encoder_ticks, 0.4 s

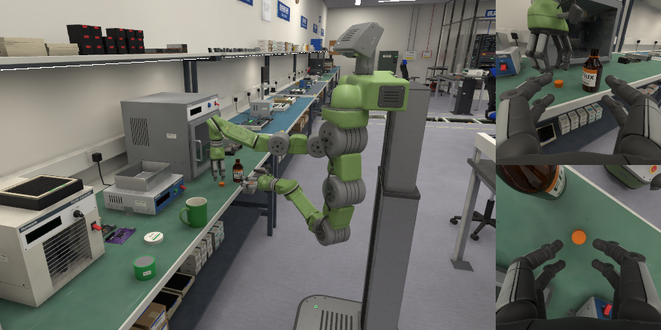R joints -3 38 37 35 123 143 6, 655 -173 877, 0 0 -100, -50 87 0, 44, tips 18 -30 147, 18 30 146, -18 30 146, -18 -30 146. L joints -53 -10 13 99 -56 -33 161, 499 -175 884, 89 -46 -3, -46 -89 1, 80, tips 18 48 146, 18 -48 147, -18 -48 147, -18 48 147. Torso joints 610. Camera 70 1233 1451, 28 -90 -33, -96 -29 -1
2019,2481,2474,2447,3451,3679,2117,44,18,-30,147,18,30,146,-18,30,146,-18,-30,146,1445,1937,2191,3175,1416,1670,3875,80,18,48,146,18,-48,147,-18,-48,147,-18,48,147,610

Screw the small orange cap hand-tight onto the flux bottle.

2018,2480,2475,2448,3451,3680,2116,44,18,-30,147,18,30,147,-18,30,147,-18,-30,146,1414,2072,2148,3046,1343,1656,3960,80,18,48,146,18,-48,146,-18,-48,146,-18,48,146,610
